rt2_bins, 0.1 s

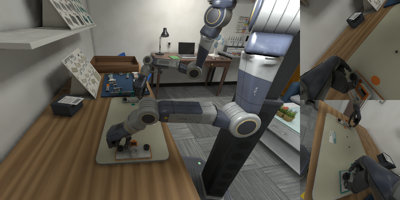R 449 -203 845, 0 -1 -100, 37 93 -1, 17, tips 15 24 124, 15 70 125, 7 43 74, -10 40 66, -22 39 59. L 473 220 846, 0 -1 -100, -99 12 0, 17, tips 15 -24 124, 15 -70 126, 6 -43 74, -10 -40 66, -22 -39 59. Base. Camera 339 600 1298, 5 -86 -51, -99 -9 5

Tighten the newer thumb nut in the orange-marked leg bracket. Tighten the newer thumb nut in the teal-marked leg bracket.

0 128 128 127 128 129 156 209 128 128 128 128 128 128 128 128 128 128 128 128 128 128 128 128 128 127 129 129 156 209 128 128 128 128 128 128 128 128 128 128 128 128 128 128 128 128 128 128
